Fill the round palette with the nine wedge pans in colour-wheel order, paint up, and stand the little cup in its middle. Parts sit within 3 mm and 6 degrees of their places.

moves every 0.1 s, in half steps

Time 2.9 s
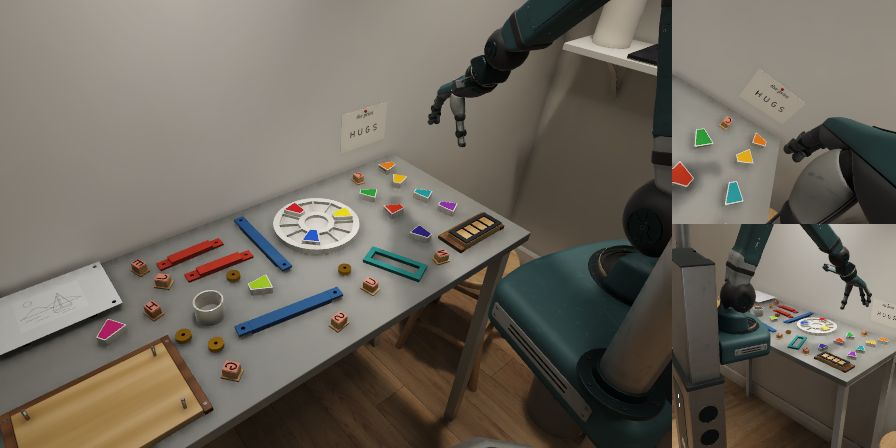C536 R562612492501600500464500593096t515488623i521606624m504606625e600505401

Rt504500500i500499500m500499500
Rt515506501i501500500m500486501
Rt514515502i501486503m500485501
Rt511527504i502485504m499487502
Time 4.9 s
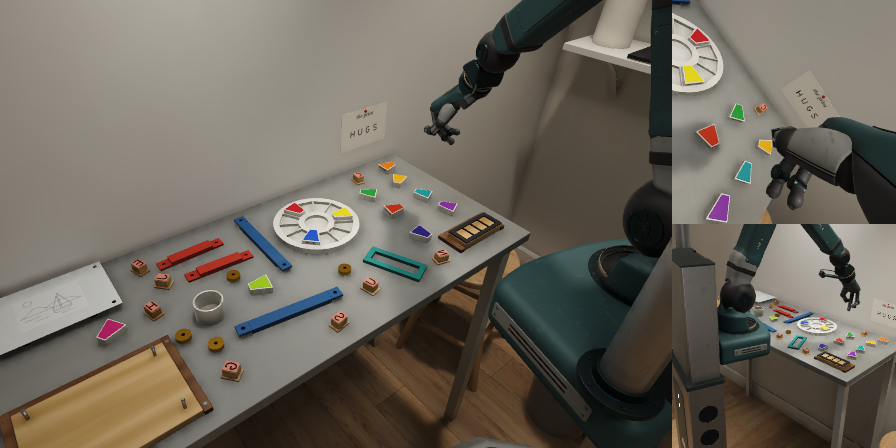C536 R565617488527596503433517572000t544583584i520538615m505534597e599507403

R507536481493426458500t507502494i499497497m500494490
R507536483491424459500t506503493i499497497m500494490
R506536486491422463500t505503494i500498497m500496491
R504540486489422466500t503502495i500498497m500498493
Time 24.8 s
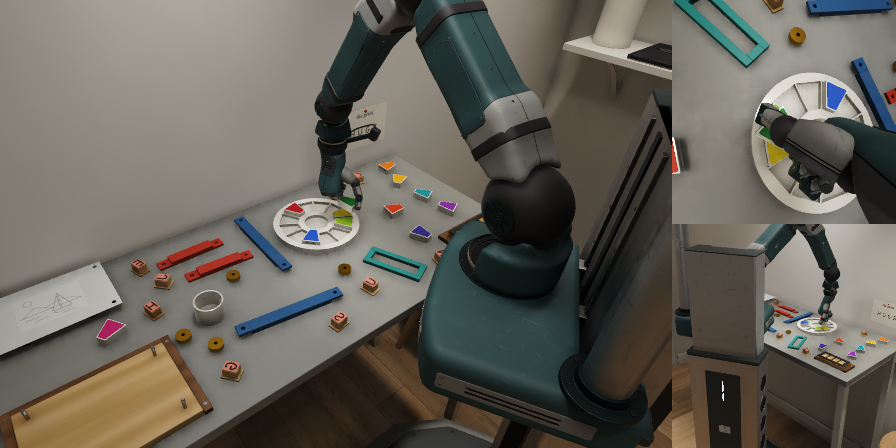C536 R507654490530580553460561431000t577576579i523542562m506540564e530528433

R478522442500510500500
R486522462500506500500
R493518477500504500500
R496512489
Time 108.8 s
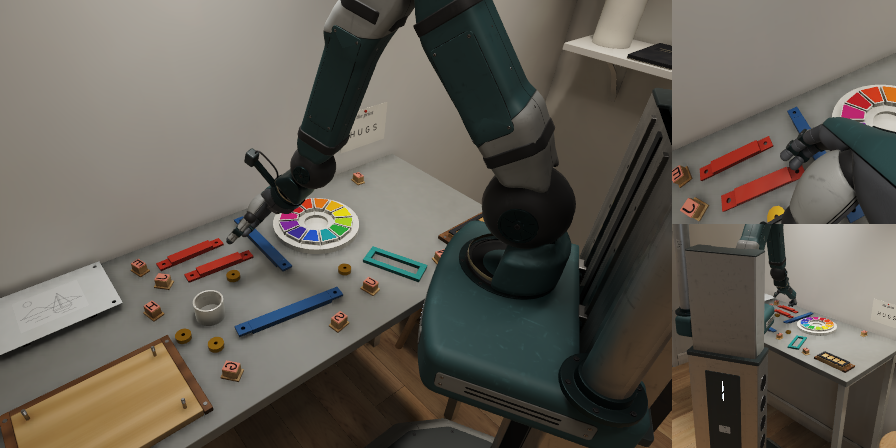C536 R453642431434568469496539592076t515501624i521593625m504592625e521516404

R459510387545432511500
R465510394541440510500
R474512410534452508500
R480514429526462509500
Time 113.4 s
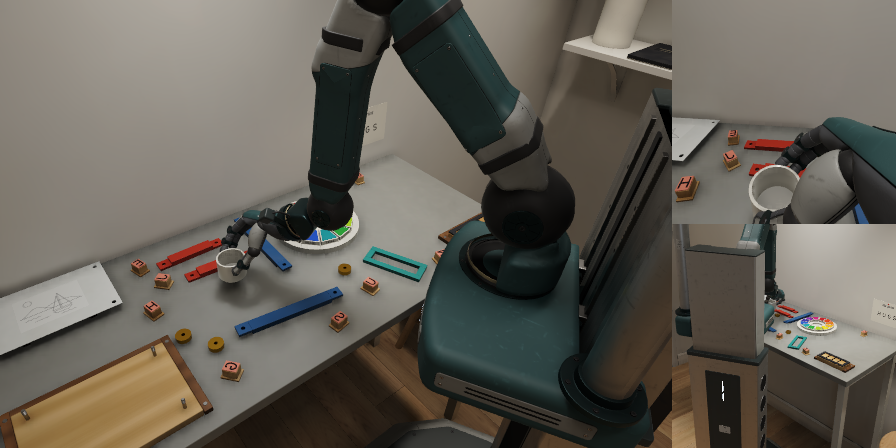C536 R455645422441576473459500591047t515515624i522577626m504578625e514521404

R559500597500528500500
R563500596500528500500
R565500595502528499500
R568500596502530499500
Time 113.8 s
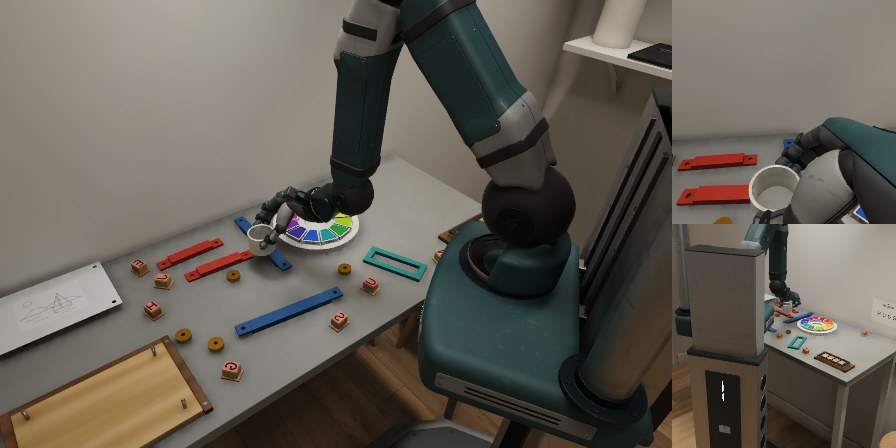C536 R465645439437576484476500597047t515515624i522577626m504578625e520521413

R571500595500530500500
R573500595500530500500
R571502589500528500500
R567504582501526497500
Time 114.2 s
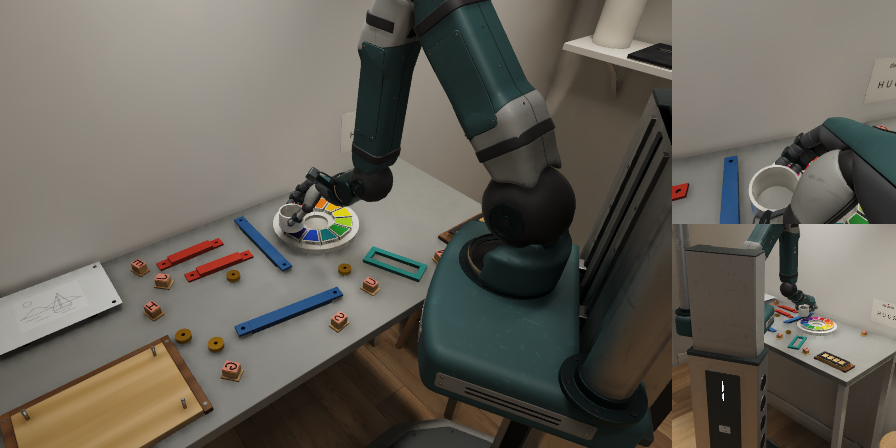C536 R479645458435576497496500600047t515515624i522577626m504578625e527521422

R559508568501522497500
R548512552502516499500
R535514537500512500500
R522514525500508500500t503514498i499490498
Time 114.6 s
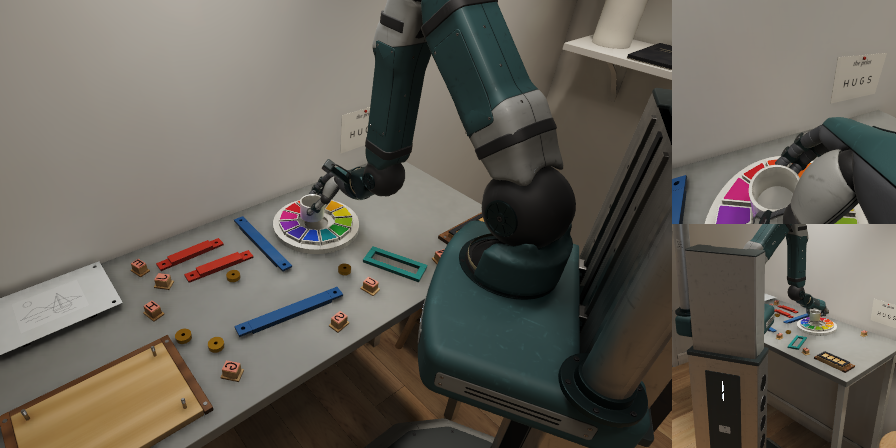C536 R490648471435576507511500599047t515515624i522577626m504578625e531523428

R513510515
hold
hold
R502500499500500500500
Rt500514498
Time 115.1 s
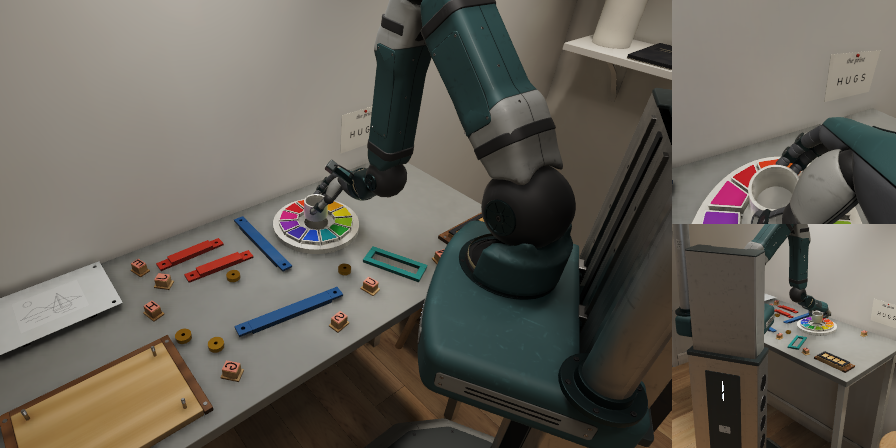C536 R492649473436576508513500599047t516515624i521577625m504577625e532524430

R502506499
R502514499
R503520501
R501518502
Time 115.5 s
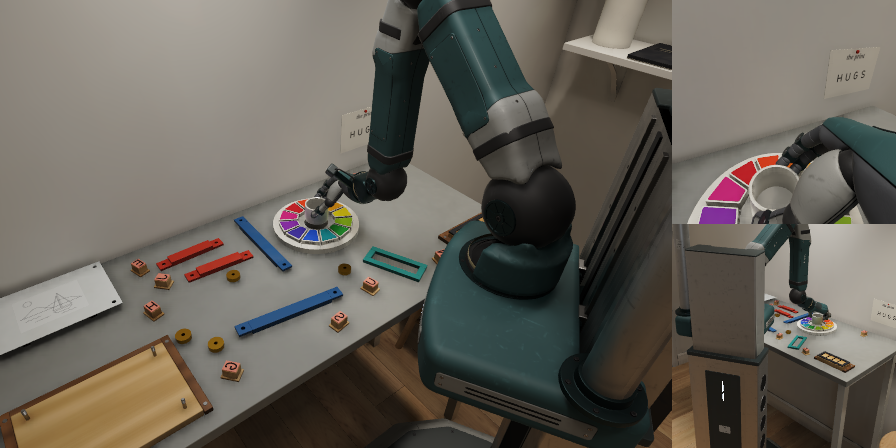C536 R492651473436576508513500599047t516515624i521577625m504577625e531526432

R500514500
R500512500500500500500
R500512500
R500512500
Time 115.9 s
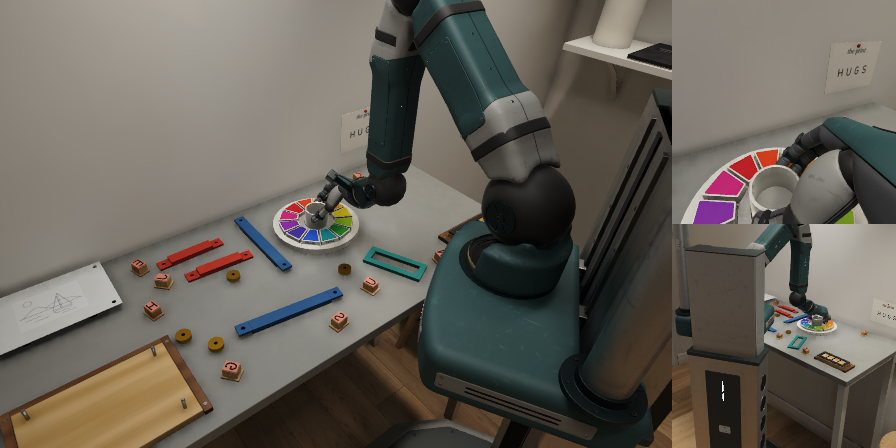C536 R492654473436576508513500599047t516515624i521577625m504577625e529529434

R500508500
R500506500
hold
hold
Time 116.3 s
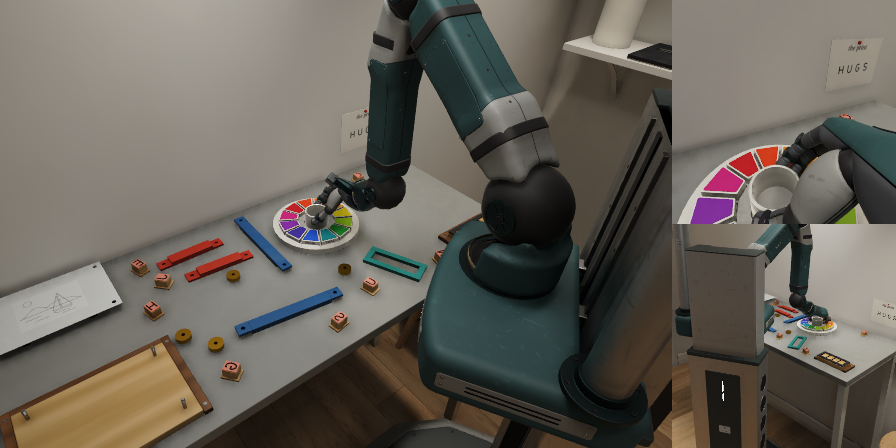C536 R492656473436576508513500599047t516515624i521577625m504577625e529530435

R502500499
hold
hold
Rt500507500i500495500m501498500
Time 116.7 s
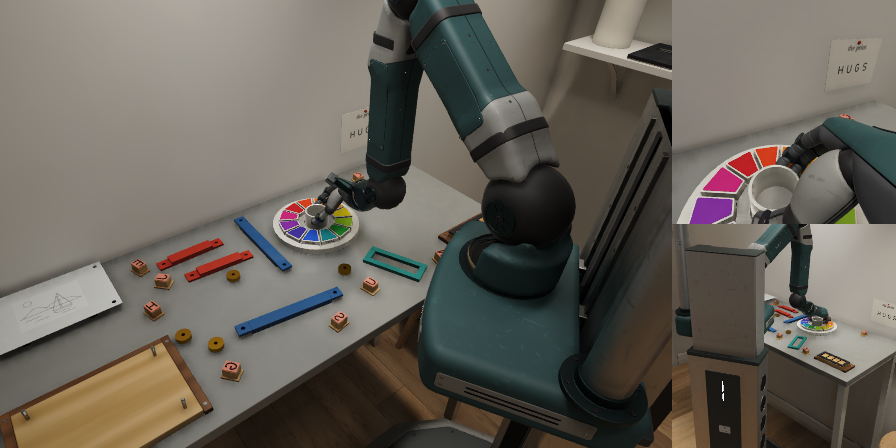C536 R492656473436576509513500599047t516515624i521577625m504577625e529530435

Rt499500500i500499500m500499500
Rt500498500i500502500m500502500
Rt500496500i500504500m500504500
Rt500494500i500508500m500508500
hold
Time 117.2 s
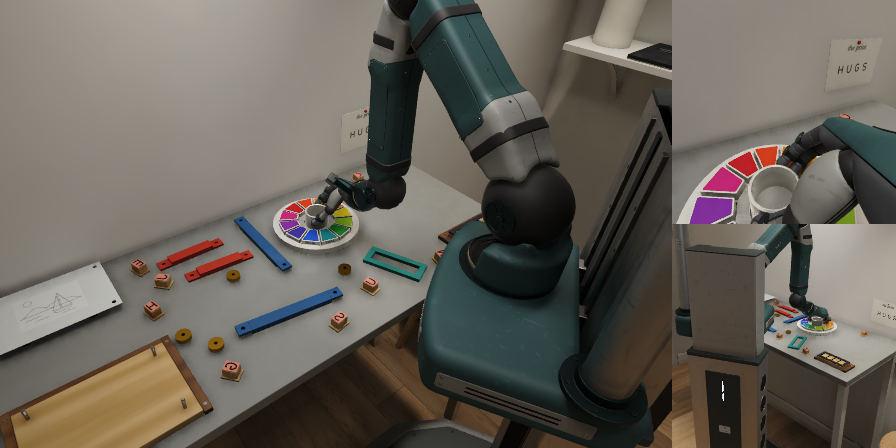C536 R493656473436576508513500599056t516510624i521581626m504581625e529530435

Rt500498500i500504500m500504500
hold
R500492500
R500478500
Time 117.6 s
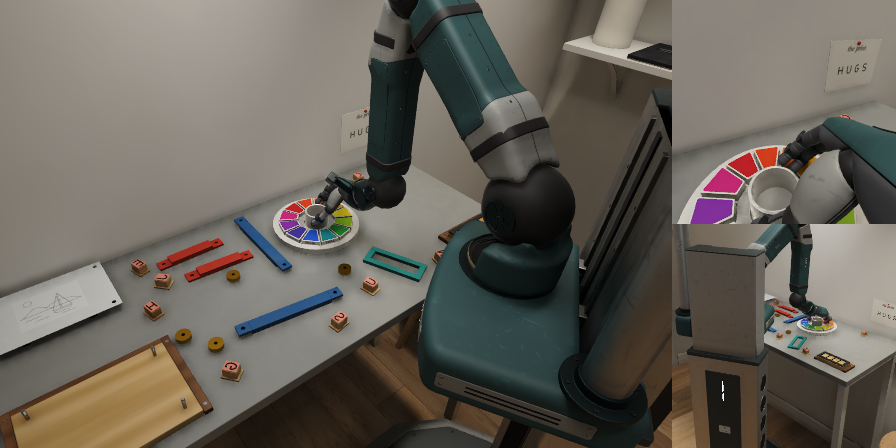C536 R493655473436576508513500599062t515508624i521585625m504585625e529530434

R500456500
R498436501
R500424500
R499418498
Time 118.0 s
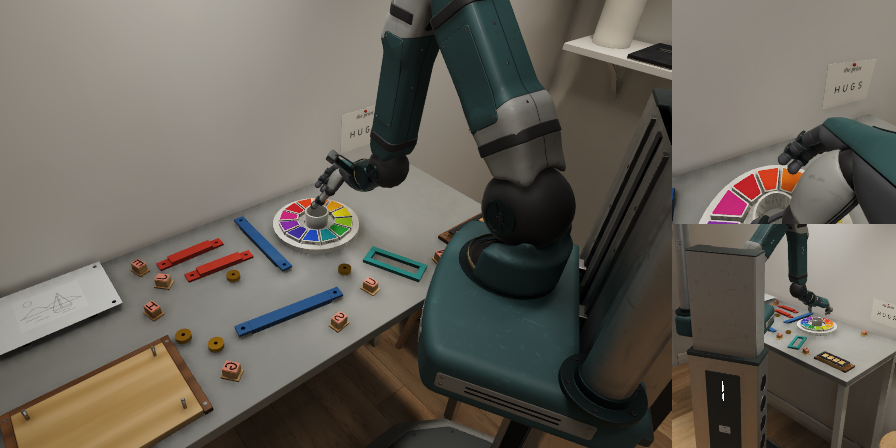C536 R493642473436576509513500599062t515508624i521585625m504585625e535520426

R500418500
R500426500
R498440501
R498456501
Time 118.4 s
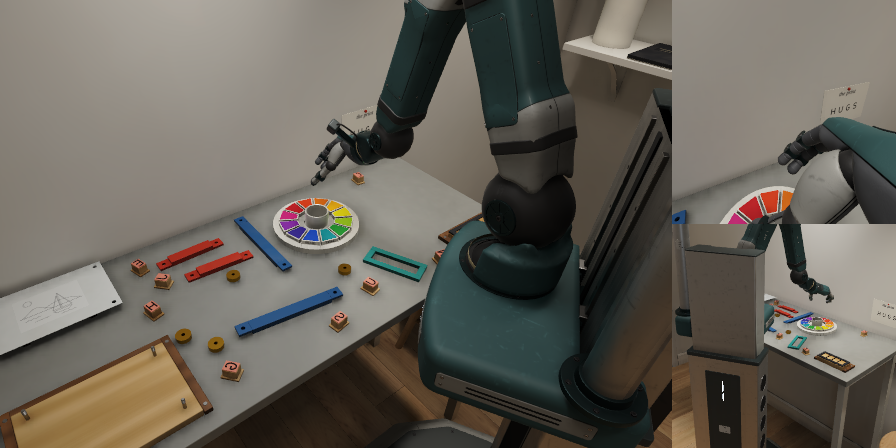C536 R492627473436576509513500599062t515508624i521585625m504585625e543509412

R498470501
R500482500
R500490500
hold
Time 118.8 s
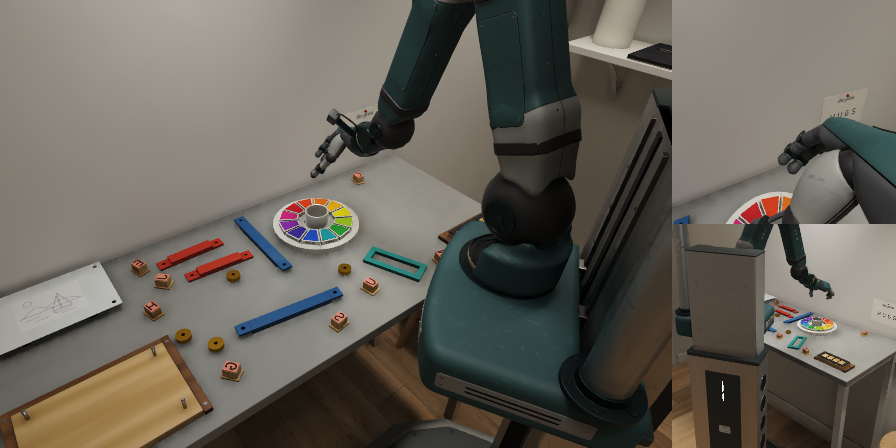C536 R492624473436576508513500599062t515508624i521585625m504585625e546507408

hold
hold
hold
hold
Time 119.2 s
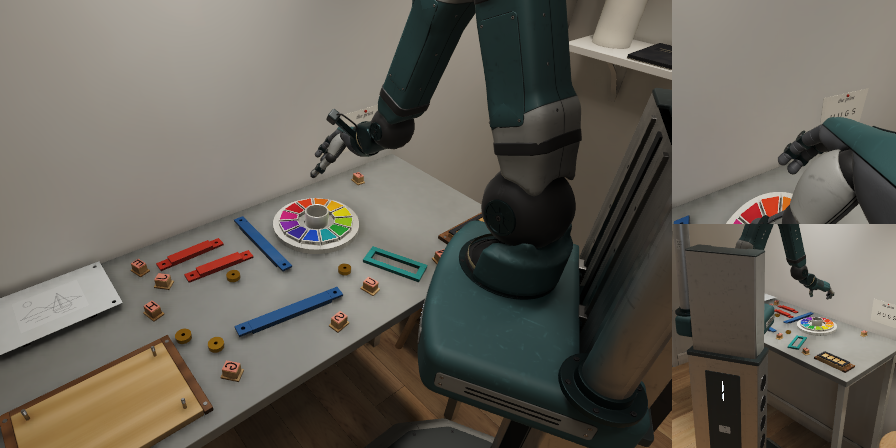C536 R492624473436576508513500599062t515508624i521585625m504585625e546507408

hold
hold
hold
hold
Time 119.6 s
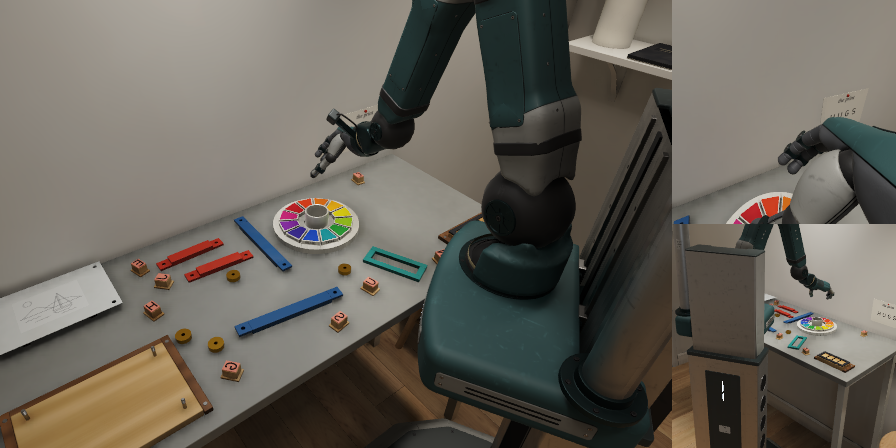C536 R492624473436576508513500599062t515508624i521585625m504585625e546507408

done
